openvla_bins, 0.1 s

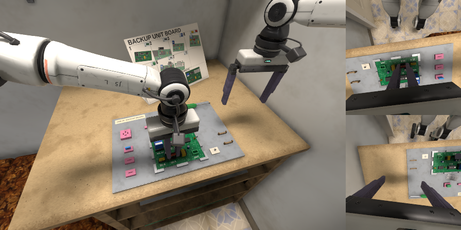R 247 -54 516, 0 69 72, -100 5 -5, 128. L 0 123 485, 0 69 72, -96 20 -19, 18. Base. Head -4 46. Camera 495, 0 -69 -72

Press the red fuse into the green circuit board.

128 128 128 128 128 128 255 128 130 130 128 128 128 0 128 128 128 128 128
